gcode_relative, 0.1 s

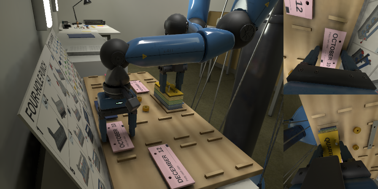R 320 18 86, 0 0 -100, 100 0 0, 55. L 558 168 36, 0 0 -100, 100 0 0, 71. Base. Camera 667 635 372, -32 -85 -41, -94 34 3

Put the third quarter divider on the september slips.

T1 G91 G1 X0.0 Y0.0 Z0.0 A0.0 B0.0 C0.0 S49.1
T2 G91 G1 X-0.2 Y-0.3 Z-0.4
